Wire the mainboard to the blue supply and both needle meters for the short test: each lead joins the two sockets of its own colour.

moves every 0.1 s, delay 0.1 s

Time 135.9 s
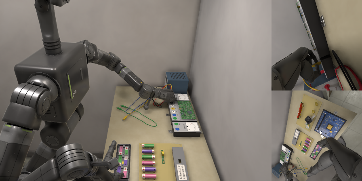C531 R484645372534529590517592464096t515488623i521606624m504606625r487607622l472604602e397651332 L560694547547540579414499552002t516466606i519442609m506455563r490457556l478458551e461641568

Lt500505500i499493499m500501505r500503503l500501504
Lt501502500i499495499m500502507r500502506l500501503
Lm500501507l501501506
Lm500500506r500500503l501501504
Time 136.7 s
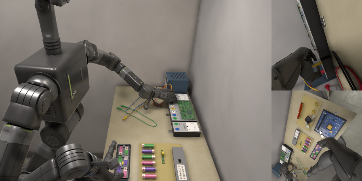C531 R484645372534529590517592464096t515488623i521606624m504606625r487607622l472604602e397651332 L559694547547540578414499552009t517470606i518435608m506456574r490460563l479461559e461641568

L484488493499496501500r500500502
L479485495497492502500
L475485498493484503500
L473488502490478504500
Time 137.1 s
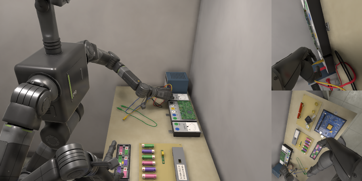C531 R484645372534529590517592464096t515488623i521606624m504606625r487607622l472604602e397651332 L552690544541543580411499546009t517470606i518436608m506456574r490460566l479461559e460640569

L473493505488473505500
L475498507488471505500
L477501508487470503500
L480501509487470502500e505510491
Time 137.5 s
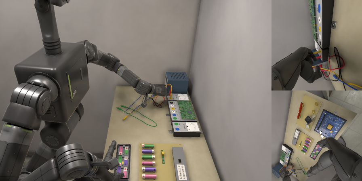C531 R484645372534529590517592464096t515488623i521606624m504606625r487607622l472604602e397651332 L542688546513556582401499517009t517470606i518436608m506456574r490460566l479461559e460642568

L483501510487470500500
L487501510487471499500
L489501510487471497500
L491501510487470496500
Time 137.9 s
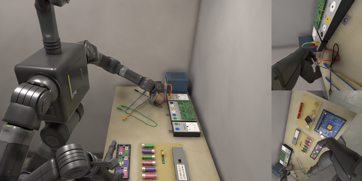C531 R484645372534529590517592464096t515488623i521606624m504606625r487607622l472604602e397651332 L532689550479572566404497473009t517470606i518436608m506456574r490460566l479461559e461646564

L492501509488470495500
L493502509488471494500
L493501509489471493500
L493501510490471492500
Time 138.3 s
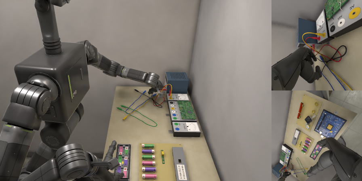C531 R484645372534529590517592464096t515488623i521606624m504606625r487607622l472604602e397651332 L529690553463584541422496438009t517470606i518436608m506456574r490460566l479461559e461651561

L493501510492471491500e497507495
L493501509492471490500e499494506
L492501509493470489500e500482516
L492500510494470488500e499478519
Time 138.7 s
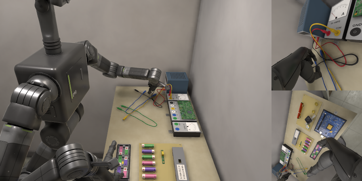C531 R484645372534529590517592464096t515488623i521606624m504606625r487607622l472604602e397651332 L526691555463592515452495413009t517470606i518436608m506456574r490460566l479461559e460652559

L492501509496470487500e497482516
L493501509497471487500e495487512
L494501508498471487500e494491509
L496501508499470487500e494494506
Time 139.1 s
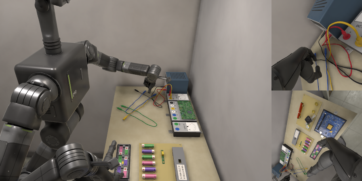C531 R484645372534529590517592464096t515488623i521606624m504606625r487607622l472604602e397651332 L523692558478597497489495401009t517470606i518436608m506456574r490460566l479461559e459645566

L498501508500470486500e496496504
L501501508501470486500e499497503
L504501508503471487500e503497501
L507501508505471488500e507497499
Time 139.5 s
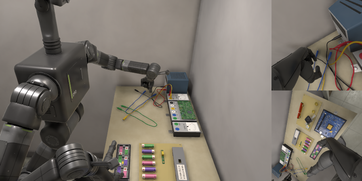C531 R484645372534529590517592464096t515488623i521606624m504606625r487607622l472604602e397651332 L523693561496600492523493403009t517470606i518436608m506456574r490460566l479461559e457643568

L510503508506470488500e511499496
L512507507507470488500e513502493
L513511506507471489500e515506489
L513515504508473490500e516510485
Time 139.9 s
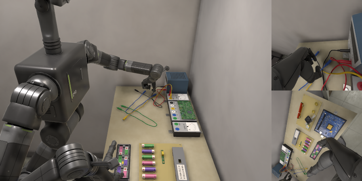C531 R484645372534529590517592464096t515488623i521606624m504606625r487607622l472604602e397651332 L527695565516599504562493422009t517470606i518436608m506456574r490460566l479461559e461643567

L513517503507479493500
L511516502505486496500
L507512501
L504507500501498499500
